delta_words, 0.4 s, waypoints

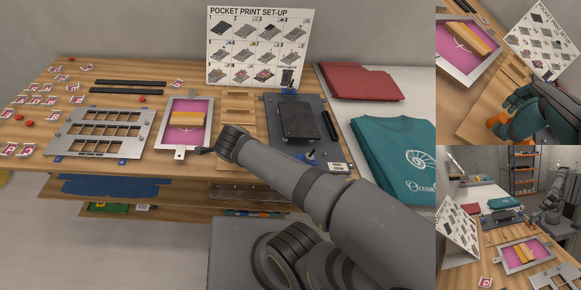R 41 484 323, 0 100 0, 23 0 97, 29, tips 13 19 104, 18 60 105, 3 60 105. Base. Head 3 54. Camera 543, 0 81 58, 100 0 0

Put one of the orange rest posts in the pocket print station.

R right 1 down 13 near 1 close 2t499500500i500500499m500499500 B500500500
